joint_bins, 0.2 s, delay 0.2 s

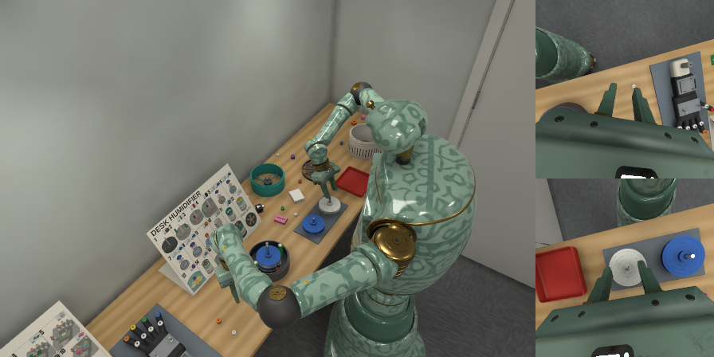R joints 94 63 -121 123 -108 81 -129, 274 -261 109, -37 13 -92, 33 94 0, 45. L joints 105 51 -111 100 133 -117 39, 434 334 214, -23 25 -94, 74 67 1, 28. Torso joints 375. Base. Camera 132 837 1251, 26 -67 -69, -95 -30 -6

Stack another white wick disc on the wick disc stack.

117 123 127 119 125 118 129 104 128 128 128 128 128 128 128 66 128 128 128 128
